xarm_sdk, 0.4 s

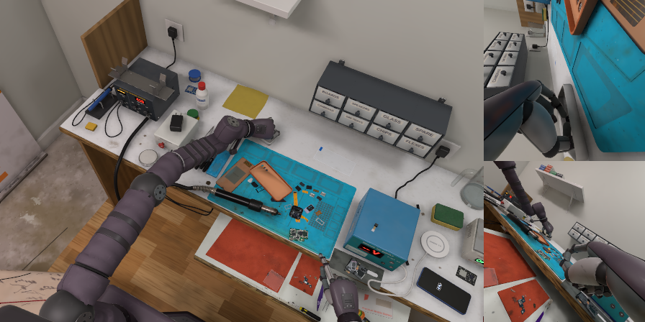R 492 -333 811, 50 30 -81, 70 41 58, 0, tips 35 89 106, 29 117 140, 6 32 67, -9 29 61, -21 30 56. L 948 83 788, 74 15 -65, -24 97 -5, 2, tips 17 -29 122, 17 -54 123, 7 -36 70, -9 -34 61, -22 -34 55. Camera 75 -186 1932, 51 21 -84, 46 -89 6
right.set_servo_cartesian([492.1, -332.7, 811.0, 144.3, 0.0, 120.6])
right.set_gripper_position(0)
right.move_thumb(34.7, 89.0, 105.6)
right.move_index(29.3, 117.4, 140.2)
right.move_middle(5.6, 31.6, 67.0)
right.move_ring(-8.5, 28.9, 61.1)
right.move_little(-21.0, 30.1, 55.9)
left.set_servo_cartesian([947.5, 82.9, 788.1, -175.4, 49.0, -162.4])
left.set_gripper_position(12)
left.move_thumb(16.7, -28.6, 121.7)
left.move_index(16.7, -54.0, 123.2)
left.move_middle(7.0, -36.4, 69.8)
left.move_ring(-8.7, -34.3, 61.0)
left.move_little(-22.3, -33.8, 55.5)

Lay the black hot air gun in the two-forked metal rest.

right.set_servo_cartesian([492.1, -332.7, 811.1, 144.3, 0.0, 120.6])
right.move_thumb(34.6, 89.4, 105.2)
right.move_middle(5.7, 31.4, 67.2)
right.move_ring(-8.5, 28.9, 61.0)
right.move_little(-21.2, 30.1, 56.7)
left.set_servo_cartesian([947.7, 82.9, 788.0, -175.5, 49.0, -162.4])
left.set_gripper_position(44)
left.move_thumb(16.6, -25.8, 121.2)
left.move_index(16.8, -57.7, 122.9)
left.move_middle(7.0, -35.4, 72.8)
left.move_ring(-8.7, -33.3, 64.0)
left.move_little(-22.3, -32.8, 57.5)
